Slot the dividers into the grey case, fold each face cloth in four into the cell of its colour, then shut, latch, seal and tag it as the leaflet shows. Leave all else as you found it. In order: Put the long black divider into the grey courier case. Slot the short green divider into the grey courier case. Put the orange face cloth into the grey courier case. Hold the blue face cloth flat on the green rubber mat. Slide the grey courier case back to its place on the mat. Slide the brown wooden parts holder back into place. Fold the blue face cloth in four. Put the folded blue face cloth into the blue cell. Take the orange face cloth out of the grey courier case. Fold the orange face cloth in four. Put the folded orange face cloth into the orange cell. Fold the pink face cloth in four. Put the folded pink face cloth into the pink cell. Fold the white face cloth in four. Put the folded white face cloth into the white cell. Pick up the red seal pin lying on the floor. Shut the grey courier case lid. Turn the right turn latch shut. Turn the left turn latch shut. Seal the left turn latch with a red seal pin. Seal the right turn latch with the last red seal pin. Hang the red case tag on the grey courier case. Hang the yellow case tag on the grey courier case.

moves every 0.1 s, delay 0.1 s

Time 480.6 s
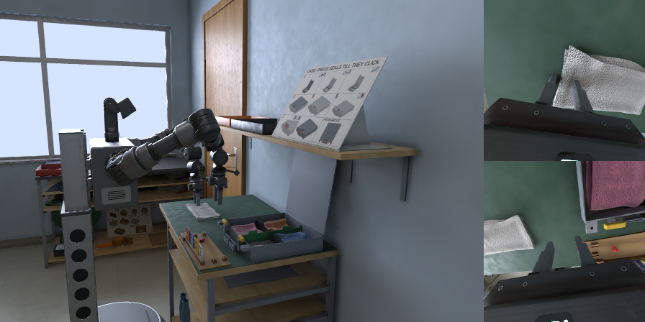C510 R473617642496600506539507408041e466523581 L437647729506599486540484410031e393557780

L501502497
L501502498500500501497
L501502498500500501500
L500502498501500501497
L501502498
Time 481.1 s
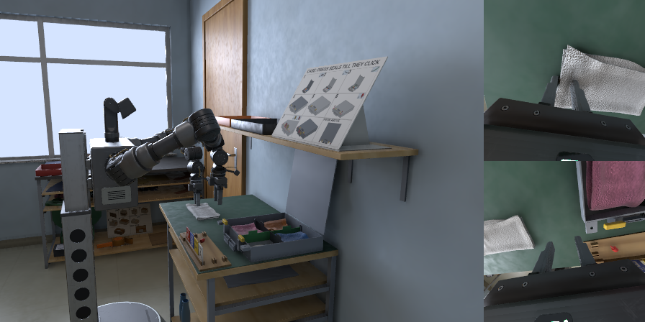C510 R473617642496600506539507408041e466523581 L437647728506599486540485410023e394557779

L501503499501500501497
hold
L500503499501500500497
L501503498
L501503498501500501500
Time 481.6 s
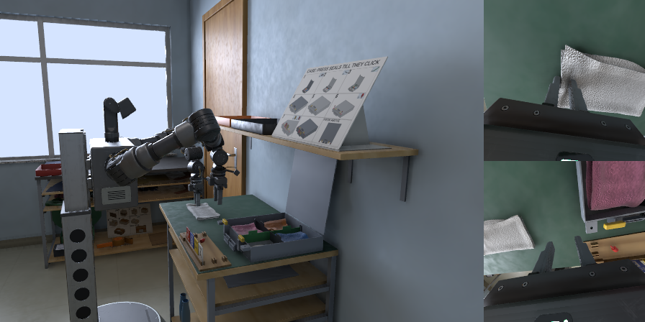C510 R473617642496600506539507408041e466523581 L438647728505599488540487409018e395556778

hold
L501503497501500501500
L501502497501500501497
L501502496500500500496
L501503498500500500500
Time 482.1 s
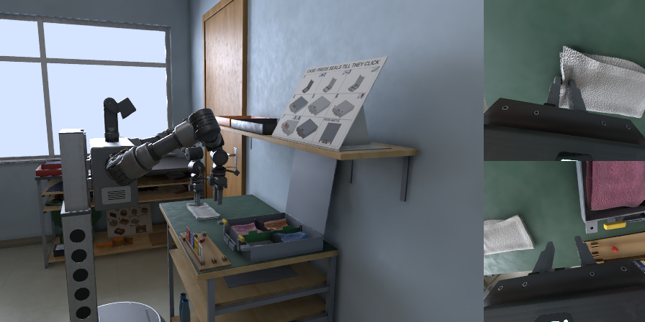C510 R473617642496600506539507408041e466523581 L438647727504599490541489409014e397556776

L500503499500500500497
hold
hold
hold
L500503499500500501497
L500503499500500501508
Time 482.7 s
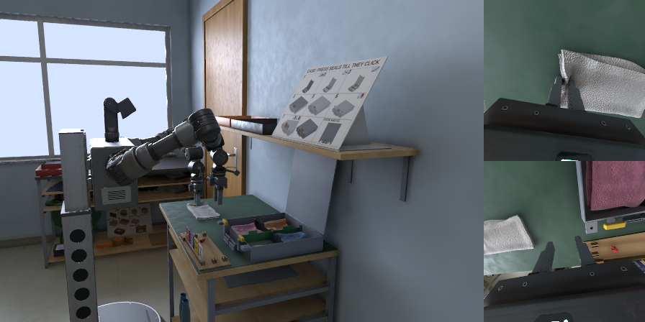C510 R473617642496600506539507408041e466523581 L438647727504599490540489409010e397556775

L500503500500499500508
hold
L500503500500500500500
hold
hold
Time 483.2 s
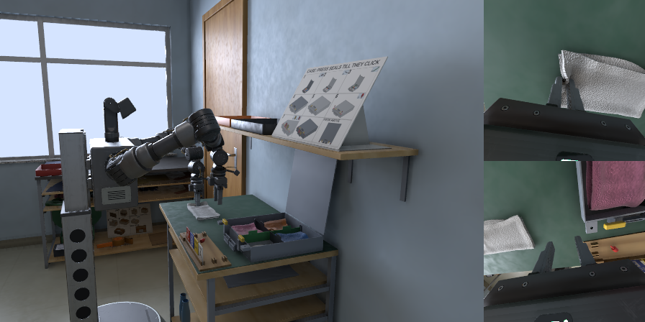C510 R473617642496600506539507408041e466523581 L438647727504599490541489409010e397556776

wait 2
L500501499
L501498498
L501493496501500501500
R500500500 L502487495502500501500
L502483493
L503481492502500501500
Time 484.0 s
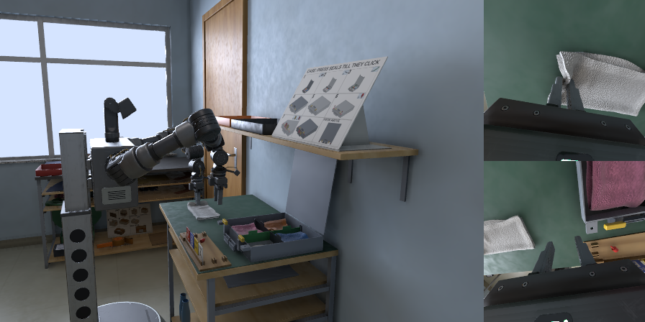C510 R473617642496600506539507408041e466523581 L439644725503600491541490409010e398553774

L503481491503500501500
L505482489504500501500
L506484487504500502500
L506487484504500502500e513481475
L506488483504500502500e512477472
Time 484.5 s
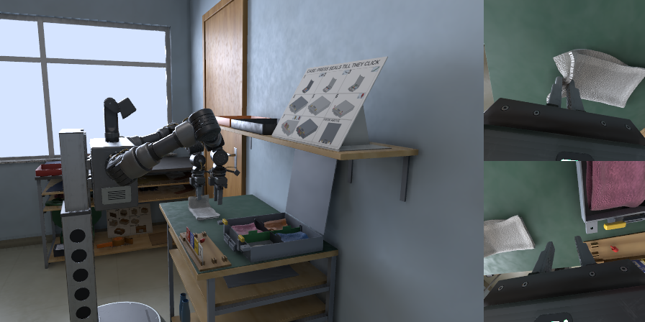C510 R473617642496600506539507408041e466523581 L441635720501600496541496409010e402546766

L507488483504500502500e512480470
L507488483504500502500e512485470
L507489483505500502500e511484469
L507491482505500502500e510483467
L507494482504500502500e510488467
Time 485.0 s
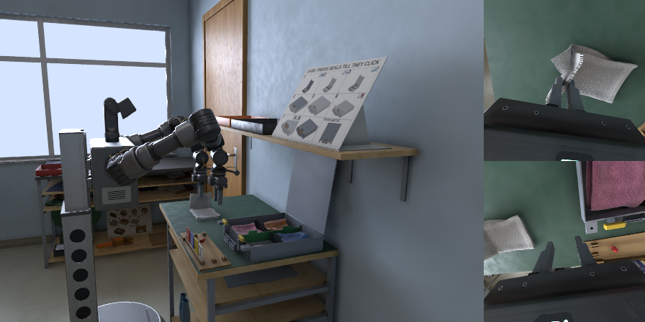C510 R473617642496600506539507408041e466523581 L444629711497600504541505409010e409536751

L508498482504500502500
L508501482504500502500
L508505481504500502500
L507507481503500501500
L507507481503500501500
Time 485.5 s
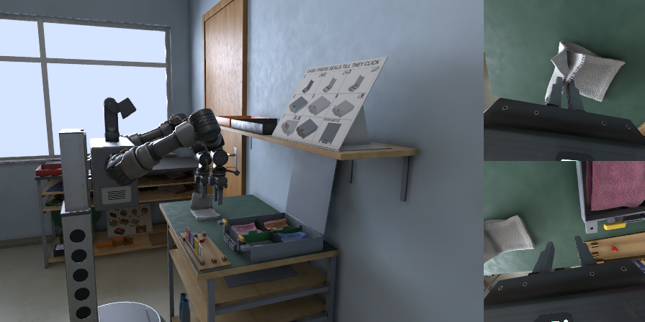C510 R473617642496600506539507408041e466523581 L449628702494599512541513410010e414534735

L507507481504500501500
L507506483504500502500
L506505486503500501508
L504504490502500501500
L502503494
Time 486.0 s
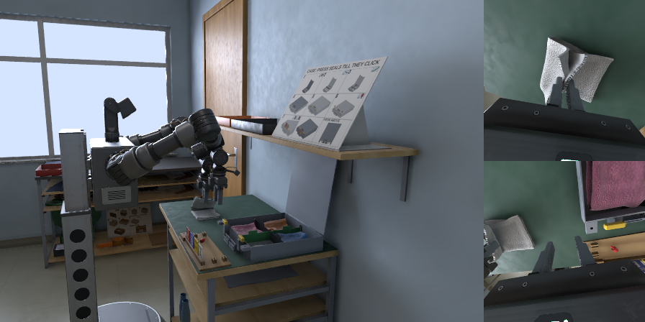C510 R473617642496600506539507408041e466523581 L452632693491598518540520411009e419538720

hold
hold
L500500500
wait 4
L501501499
L501502497
L502505494
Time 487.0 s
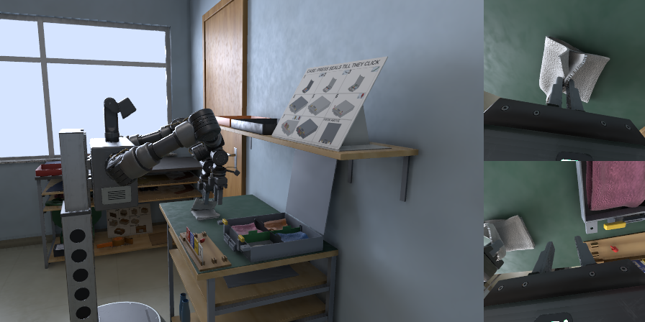C510 R473617642496600506539507408041e466523581 L453633691490598519540521411009e420539718

L503507491
L505509489
L505510487
L505511486500501499500
L505511487
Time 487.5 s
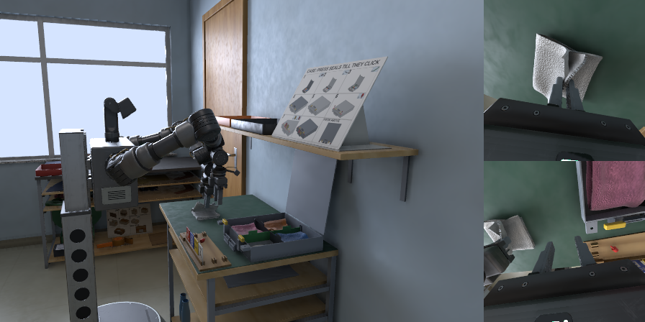C510 R473617642496600506539507408041e466523581 L455637686490598519540521411009e421543712

L505509489
L503508490
L502506493
L501504496
L501502498
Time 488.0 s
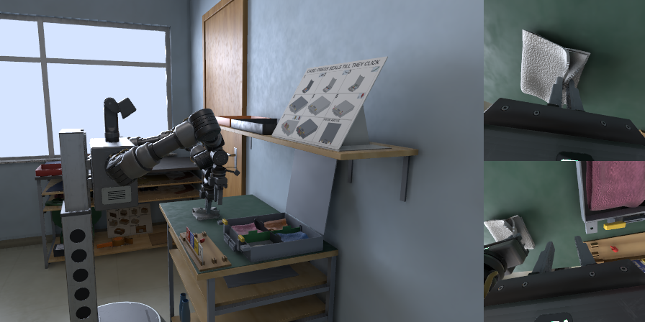C510 R473617642496600506539507408041e466523581 L457641681491598519540521411009e422547706

hold
hold
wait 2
L501499499
L502500497
L502500495500500501500
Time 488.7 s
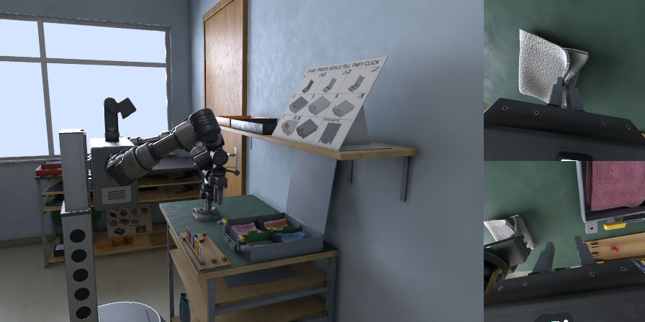C510 R473617642496600506539507408041e466523581 L458642680491598519540521411009e422548705

L501500495e502510496
L501500497
L500500500500499500500
hold
L500500500
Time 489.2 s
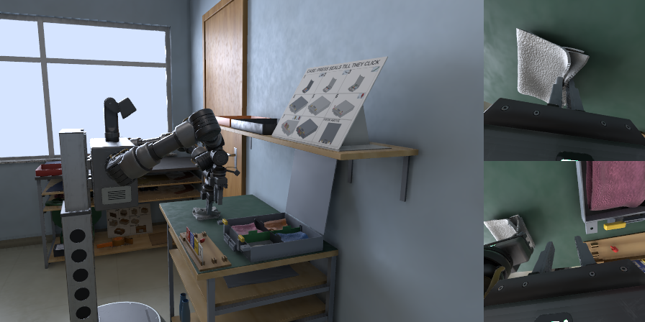C510 R473617642496600506539507408041e466523581 L458642679490598519540521411009e423550704

hold
hold
hold
L500500499500500500521
L500500498499500499500
L501501496498501499500
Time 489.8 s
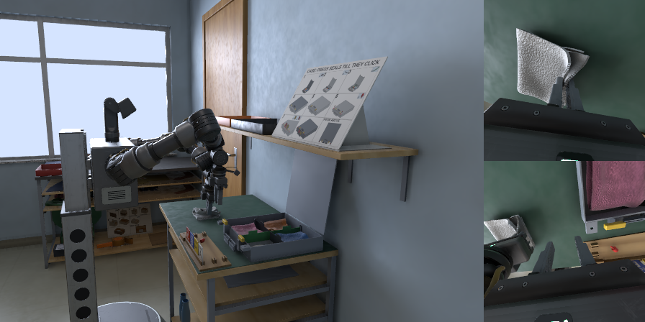C510 R473617642496600506539507408041e466523581 L458642678490598519540521411015e423550703

L502501495497501498500
L503502493496500498500
L503502492496500498500
L503502491496500498500
L504501491495500498500
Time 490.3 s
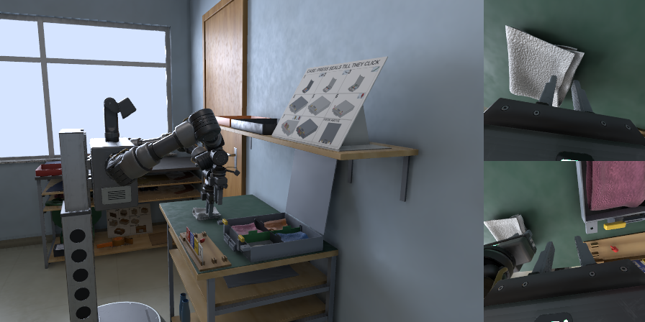C510 R473617642496600506539507408041e466523581 L460643675494599513540514410030e423551706

L504501491495500497500
L504500491495500497500
L503500491495500498500
L503501491495500498500e500499505
L504501491495500497500
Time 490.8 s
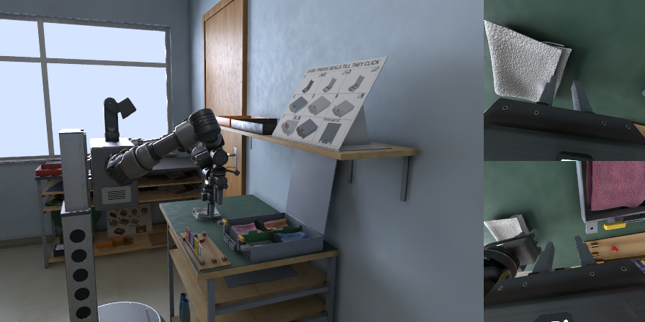C510 R473617642496600506539507408041e466523581 L462643670498600504541505409030e423552709

L504500491495500497500
L503499492495500498500
L502500493496500499500
L502500495497500499500
L502500497
